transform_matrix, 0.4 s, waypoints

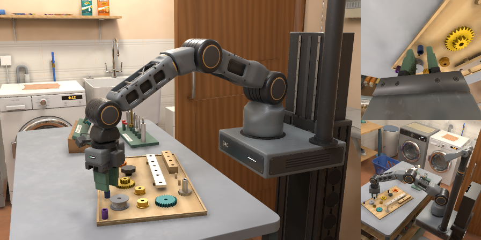R 645 159 48, 0 0 -100, -77 -64 0, 27. Base. Camera 804 1060 439, -36 -90 -24, -93 38 0
matrix: 0.636 -0.771 0.004 0.645 -0.771 -0.636 -0.002 0.159 0.004 -0.002 -1.000 0.048; gripper: 0.027
base: 0.000 0.000 0.000

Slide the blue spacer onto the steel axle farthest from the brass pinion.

matrix: 0.644 -0.765 0.006 0.645 -0.765 -0.644 0.000 0.160 0.004 -0.005 -1.000 0.032
